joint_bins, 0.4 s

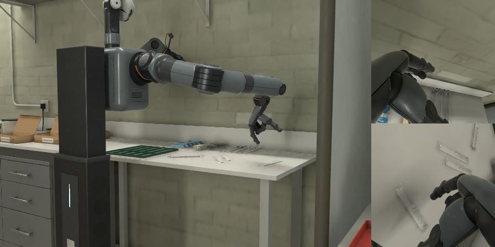R joints -28 77 23 97 -85 69 63, 429 -506 125, 45 -40 -80, -5 88 -47, 63, tips 17 -9 123, 28 97 125, 6 44 75, -13 40 67. L joints 57 48 -19 100 -109 77 -87, 591 22 418, 7 -86 -51, -90 -28 35, 96, tips 17 13 122, 29 -106 123, 6 -107 125, -18 -107 121. Torso joints 752. Base. Camera -1078 -1301 308, 77 63 -8, 63 -78 0

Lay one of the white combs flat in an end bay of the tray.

168 128 90 98 141 128 135 96 128 137 121 127 117 115 128 128 128 128 128 128 128 128 128 128 128 128 128 255 128 128 128 128 128 128 128 128 128 128 128 128 128 128 128 128
